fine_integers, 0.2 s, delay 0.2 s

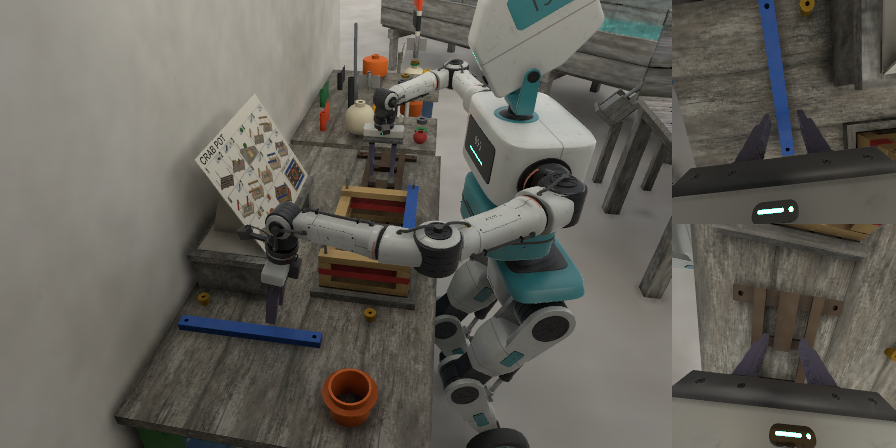R 318 -398 78, 0 0 -100, 97 -22 0, 56. L 652 247 91, 16 -4 -99, -22 -98 0, 49. Base. Camera 548 1055 900, -4 -81 -58, -100 5 -1
31763,-39800,7777,-24543,-19565,4,5597,65162,24737,9084,30899,-3433,2526,4913,0,0,0

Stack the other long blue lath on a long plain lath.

31753,-39797,7772,-24536,-19559,6,5597,65915,24938,7687,30890,-3601,2710,4913,0,-3,-4
